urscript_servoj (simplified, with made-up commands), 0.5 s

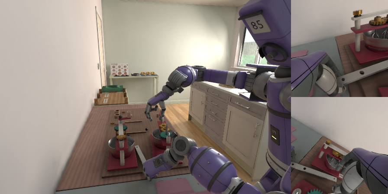R joints 112 45 -91 109 62 -70 62, 537 -112 220, -1 2 -100, 99 14 0, 34, tips 15 22 124, 24 71 125, 6 72 126, -10 40 66. L joints 52 27 -48 100 14 -73 80, 550 70 34, 13 -35 -93, -93 -38 1, 9, tips 16 -29 124, 15 -60 126, 7 -44 64, -10 -42 56. Torso joints 487. Base. Camera 519 630 542, 9 -96 -28, -100 -9 0
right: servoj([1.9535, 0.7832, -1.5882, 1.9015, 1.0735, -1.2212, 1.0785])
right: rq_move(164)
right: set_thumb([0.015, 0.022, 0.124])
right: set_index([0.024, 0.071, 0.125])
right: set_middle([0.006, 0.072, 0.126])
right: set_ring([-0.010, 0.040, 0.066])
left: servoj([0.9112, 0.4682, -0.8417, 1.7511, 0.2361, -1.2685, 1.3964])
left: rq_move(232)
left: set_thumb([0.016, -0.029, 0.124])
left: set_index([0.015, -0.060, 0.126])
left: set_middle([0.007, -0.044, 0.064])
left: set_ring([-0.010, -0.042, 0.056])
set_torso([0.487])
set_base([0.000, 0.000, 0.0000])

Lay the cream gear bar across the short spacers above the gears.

right: servoj([1.8370, 0.4834, -1.6303, 1.7057, 0.9729, -1.1006, 1.0905])
right: set_middle([0.006, 0.071, 0.126])
right: set_ring([-0.010, 0.040, 0.065])
left: servoj([0.8319, 0.6233, -0.7892, 1.8609, 0.3012, -1.2225, 1.3836])
left: rq_move(255)
left: set_thumb([0.018, -0.050, 0.117])
left: set_index([0.019, -0.039, 0.118])
left: set_middle([0.007, -0.044, 0.063])
set_torso([0.488])
set_base([0.000, 0.000, -0.0001])
